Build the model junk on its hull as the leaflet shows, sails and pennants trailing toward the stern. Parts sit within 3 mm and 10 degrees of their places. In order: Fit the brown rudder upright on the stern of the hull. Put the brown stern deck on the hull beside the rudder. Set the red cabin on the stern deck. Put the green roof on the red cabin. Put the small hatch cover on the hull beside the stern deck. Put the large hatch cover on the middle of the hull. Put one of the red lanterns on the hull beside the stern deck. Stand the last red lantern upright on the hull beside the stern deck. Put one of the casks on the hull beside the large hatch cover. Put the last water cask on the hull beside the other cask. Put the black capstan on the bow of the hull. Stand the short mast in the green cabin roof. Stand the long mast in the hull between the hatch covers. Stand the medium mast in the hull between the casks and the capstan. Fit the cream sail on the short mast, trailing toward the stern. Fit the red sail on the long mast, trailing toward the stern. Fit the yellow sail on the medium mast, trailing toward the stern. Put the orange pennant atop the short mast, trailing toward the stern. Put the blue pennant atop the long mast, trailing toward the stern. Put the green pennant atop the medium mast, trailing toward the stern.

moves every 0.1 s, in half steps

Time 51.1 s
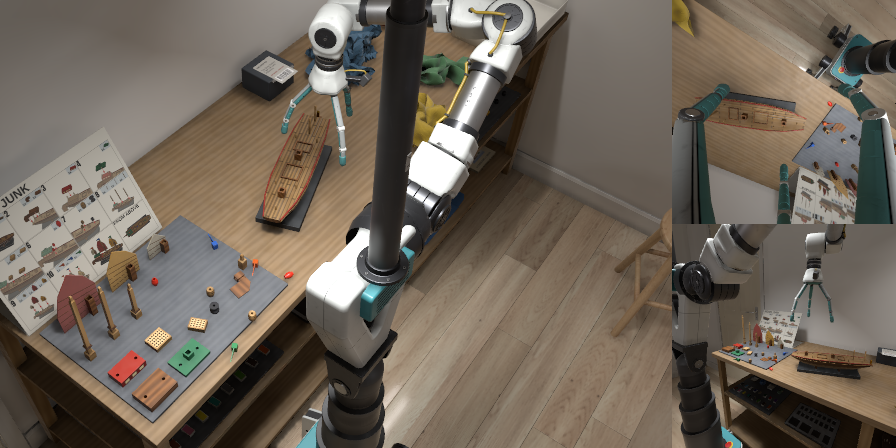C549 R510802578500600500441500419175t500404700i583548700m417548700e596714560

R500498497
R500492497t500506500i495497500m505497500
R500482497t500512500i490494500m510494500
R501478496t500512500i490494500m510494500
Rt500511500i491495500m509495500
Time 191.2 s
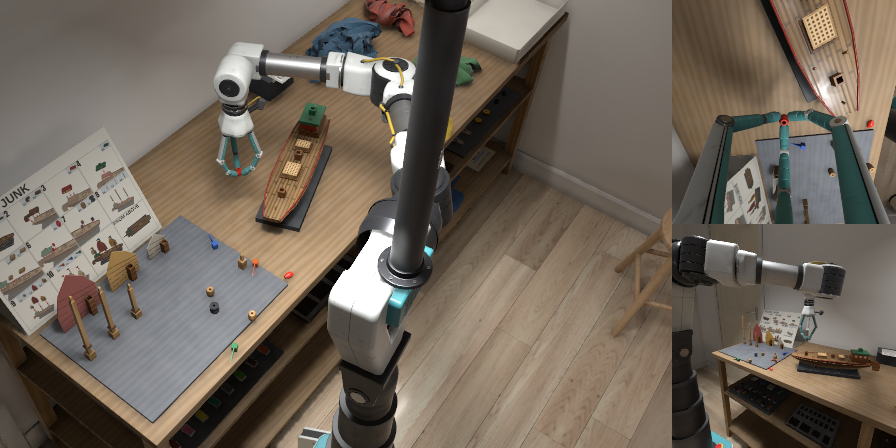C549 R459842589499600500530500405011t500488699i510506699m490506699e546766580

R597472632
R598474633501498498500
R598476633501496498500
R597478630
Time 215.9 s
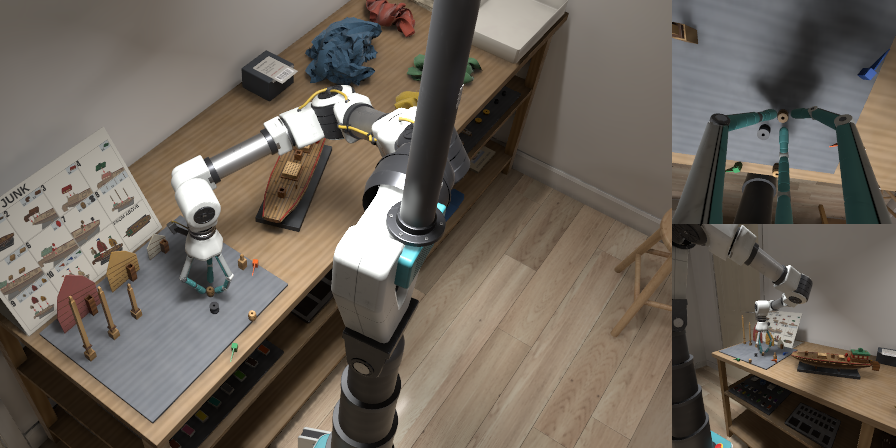C549 R444870515501600500583499556025t500481700i517509700m484509699e516771561

R499522497
hold
hold
Rt500504500i497498500m502499500
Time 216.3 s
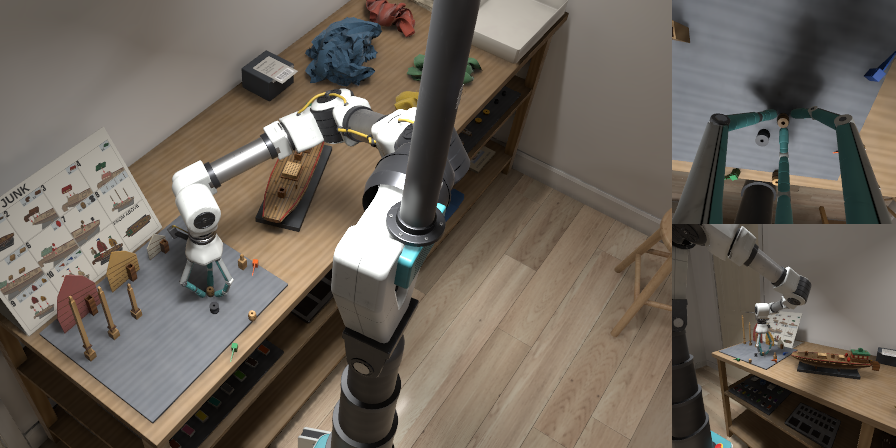C549 R444873515500600500583500555025t500481700i517509700m484509699e516773560

R502498496t500506500i495497500m504498500
Rt500506500i495497500m504498500
Rt500506500i495497500m504498500
Rt500502499i497499499m502499499
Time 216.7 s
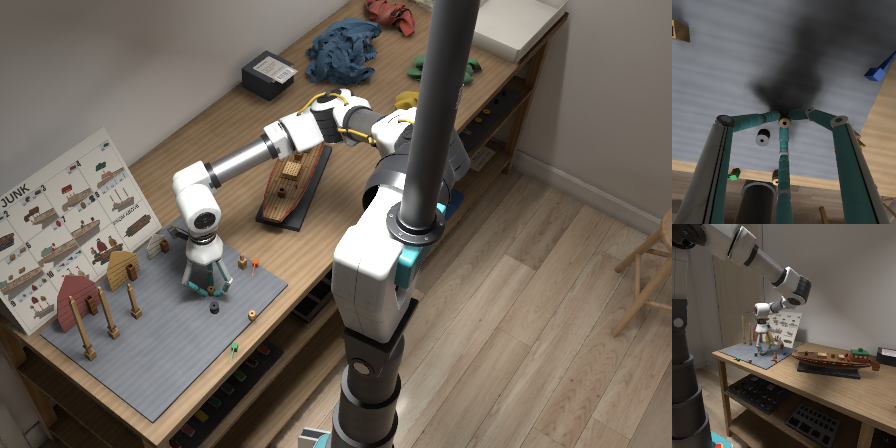C549 R444873515500600500583500555016t500487700i513507700m487508700e516773560

Rt500506497i492496496m507496497
Ri491495496m508495497
Ri492496497
Rt500505499
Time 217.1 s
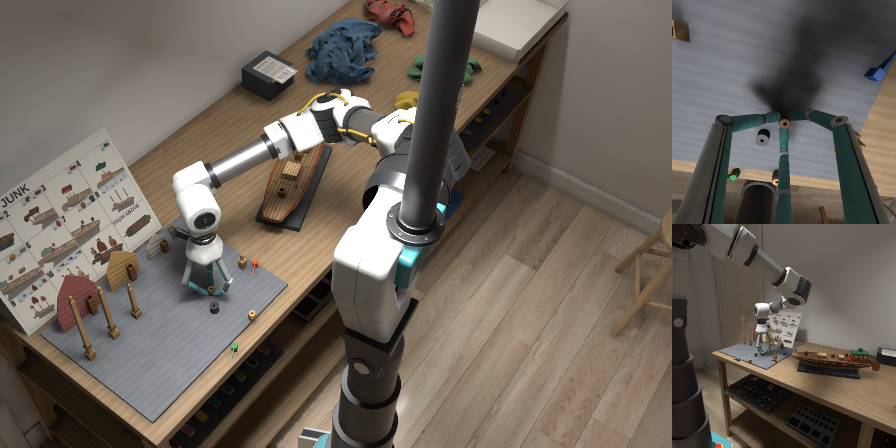C549 R444873515500600500583500555014t500488699i512507699m487508699e516773560

hold
hold
R502476501
R506452510
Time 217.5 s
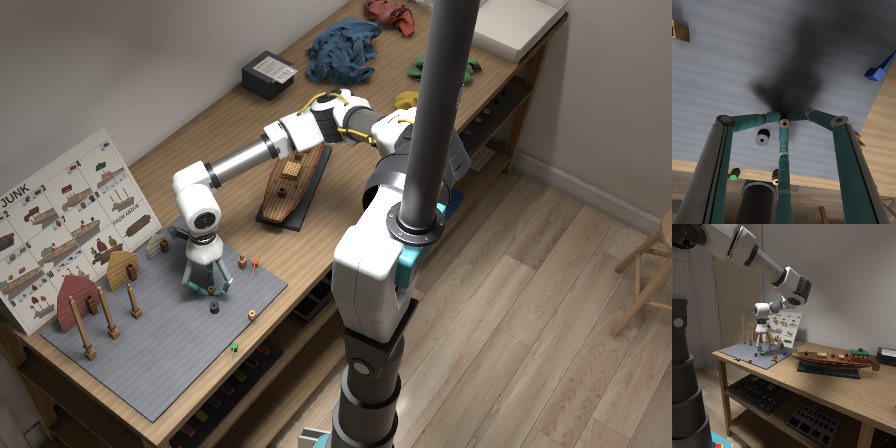C549 R444872515500600500583500555014t500488699i512507699m487507699e516773560

R519436539500498500500
R534434566500496500500
R546436595500496500500
R553438608498496499500
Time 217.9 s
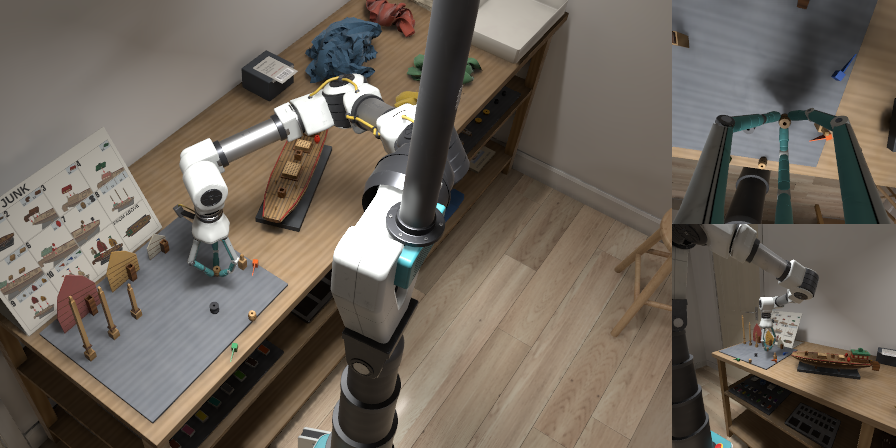C549 R448862525500600501582500557014t500488699i512507699m487507699e524766567

R557438617498496499500
R560438625500494500500
R563444631500494500500
R564448634500494500500
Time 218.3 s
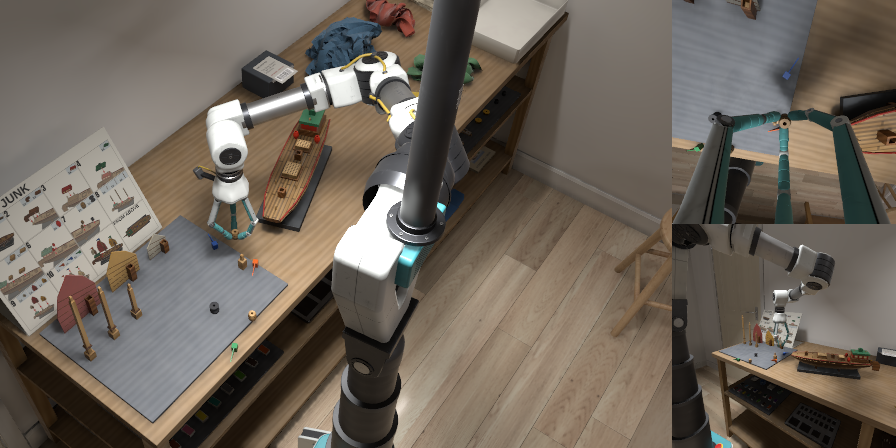C549 R458852546500600500581500559014t500488699i512507699m487507699e540757575

R566456635500494500500
R566464635501494498500
R565474632501494498500
R561480627e566464507
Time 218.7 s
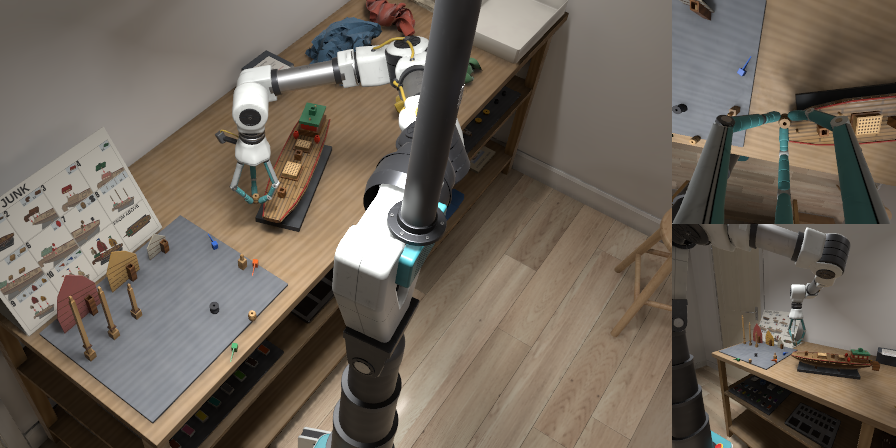C549 R469846569500600500578500562014t500488699i512507699m487507699e555749578

R560488620500496500500e556468504
R555494609500496500500
R540514576
R523530543
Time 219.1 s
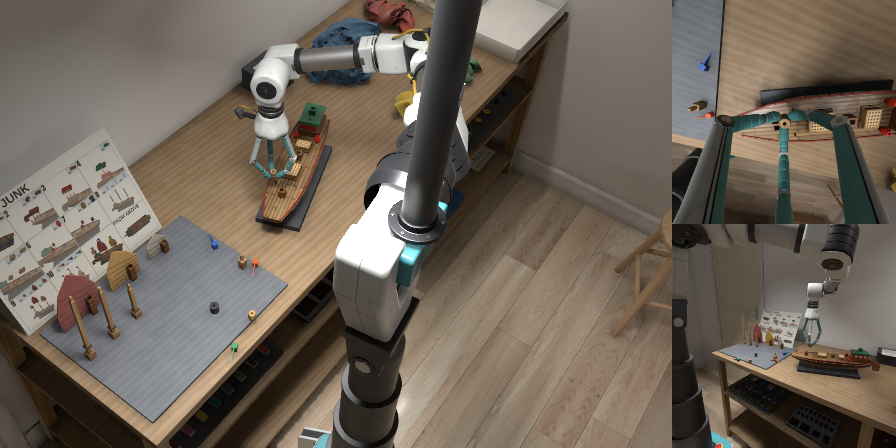C549 R478845588500600499577501564014t500488699i512507699m487507699e563745578

R510530516
hold
hold
R502498496502500501500i493496498m508497497
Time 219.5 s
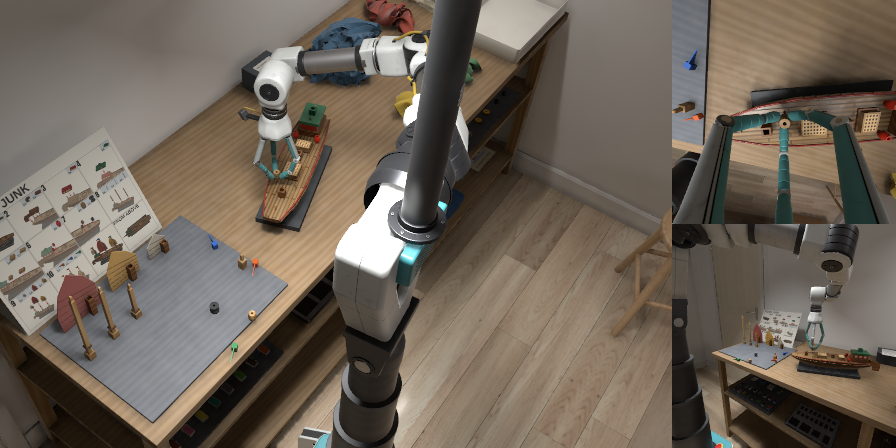C549 R480849591500600499577500564014t500488699i512507699m487507699e563746578

hold
hold
hold
R499498497
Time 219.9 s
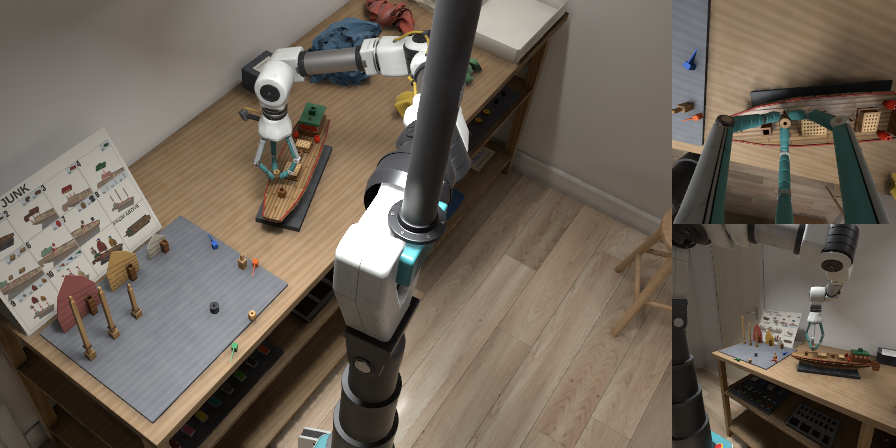C549 R480849591500600500577500564014t500488699i512507700m488508699e563746578

R495502497501500498500
R494502499
hold
R499502497i492497497m507495497
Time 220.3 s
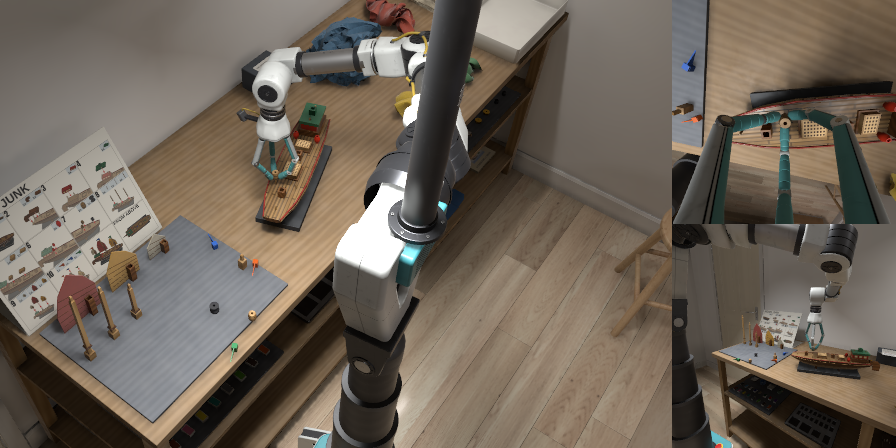C549 R479850591501600500577499564014t500488699i512507700m488508699e561747578

R502504496
R502510496
R499512497
R499512497
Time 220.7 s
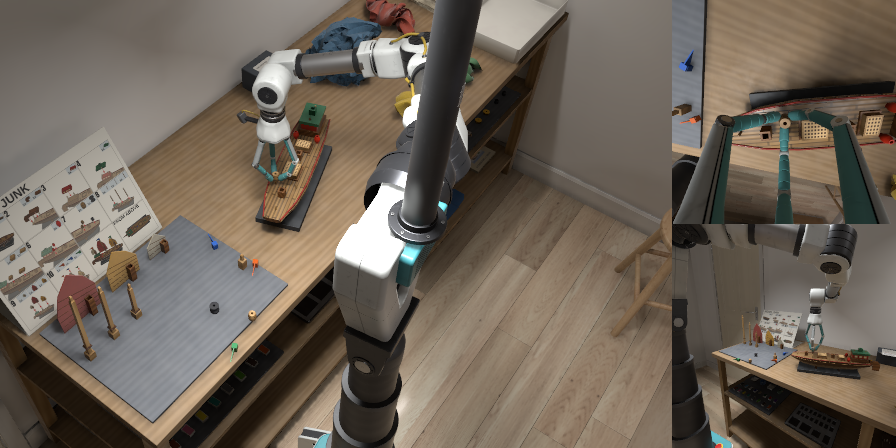C549 R479851591501600500577499564014t500488699i512507699m488508699e561747578

R499512497
R502510496
R502512496
R502508496
